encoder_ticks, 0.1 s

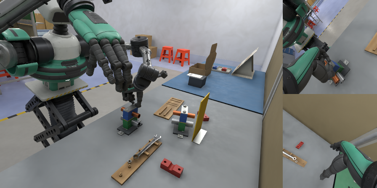R joints 114 43 -67 81 -109 92 -146, 631 -228 360, 0 0 -100, 100 0 0, 96, tips 15 -12 123, 21 106 124, 4 106 125, -13 107 122, -28 104 102. L joints 108 16 -102 71 120 -112 -143, 483 76 107, 0 -1 -100, 95 -33 0, 6, tips 18 -32 106, 18 -59 108, 7 -45 63, -11 -43 56, -22 -42 51. Torso joints 173. Base. Camera 889 -473 483, -51 76 -42, 81 58 6
3345,2539,1288,2969,807,3094,382,96,15,-12,123,21,106,124,4,106,125,-13,107,122,-28,104,102,3277,2228,887,2850,3417,774,423,6,18,-32,106,18,-59,108,7,-45,63,-11,-43,56,-22,-42,51,173,0,0,2048

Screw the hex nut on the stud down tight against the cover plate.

3345,2539,1288,2969,807,3094,382,96,15,-12,123,21,106,124,4,106,125,-13,107,122,-28,104,102,3277,2227,886,2850,3418,774,425,13,18,-27,107,17,-67,108,7,-44,67,-11,-42,60,-22,-42,53,173,0,0,2048
